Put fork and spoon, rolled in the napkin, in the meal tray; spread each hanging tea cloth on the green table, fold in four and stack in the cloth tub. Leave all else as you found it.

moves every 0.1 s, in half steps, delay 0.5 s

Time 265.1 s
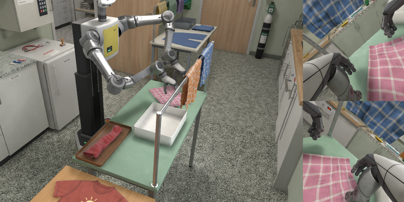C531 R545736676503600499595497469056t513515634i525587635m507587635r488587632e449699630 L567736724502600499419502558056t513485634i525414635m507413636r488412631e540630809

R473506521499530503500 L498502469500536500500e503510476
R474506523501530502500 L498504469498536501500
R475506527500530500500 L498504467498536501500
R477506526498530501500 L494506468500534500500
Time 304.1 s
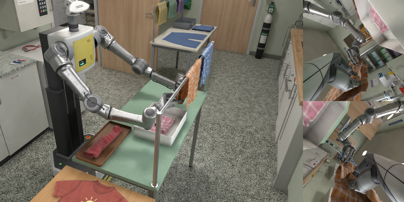C531 R551694583598489518480480596000t517540635i525555636m508553636r488551632e424699571 L568700622555490417583520552000t517458635i526447635m506448636r489449632e486701714

R470484510526496515500t504532486 L471478516493504530500t504469486
R470482512526494515500t504532486e482518502 L471476514493504530500t504469486
R470478512526494515500t504532486 L471474516493506530500t504469486
R470478512526494515500t504532486 L471474516492504528500t504469486e484520509
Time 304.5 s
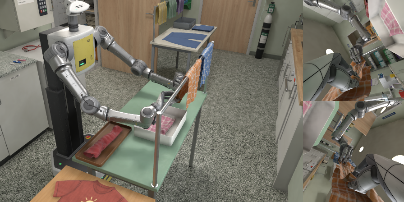C531 R546693585598496519481465592000t517540635i525555636m508553636r488552632e419703569 L564697624554496416580535549000t517458635i526447635m506448636r489449632e483706719

R471476509526496515500t504532486 L473470515492504528500t504469486
R471476509526496515500t504532486m497490494 L473472513493504530500t504469486
R471472509526496515500t504532486 L473468515493506530500t504469486
R472472511526496515500t504532486 L471470516492506528500t504469486
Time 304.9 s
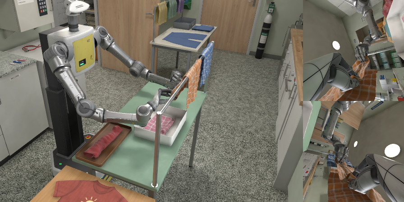C531 R541690587597503522483447583000t517541635i525555636m508553636r488552632e413707568 L558693627551504414572554545000t517457635i526447635m506448636r489449632e479711724

R472470511526496515500t504531486 L473466515492504528500t504469486
R470470510526494515500t504531486 L473466515493504530500t504469486
R470468510526494515500t504531486 L473464513493504530500t504470486
R471468509526496515500t504531486 L473466513492504528500t504470486
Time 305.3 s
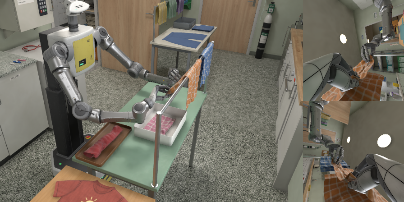C531 R535686589596510526488431571000t517541635i525555636m506553636r488552632e408710566 L553688630547510412560569540000t517457635i526447636m506448636r489449632e476715728

R472468511526496515500t504531486 L473466513492504528500t504470486
R471466509526496515500t504531486 L473462515495504529500t504470486
R471466509526496515500t504531486 L473462515495504529500t504470486
R472466511526496515500t504531486 L473462515493506530500t504470486
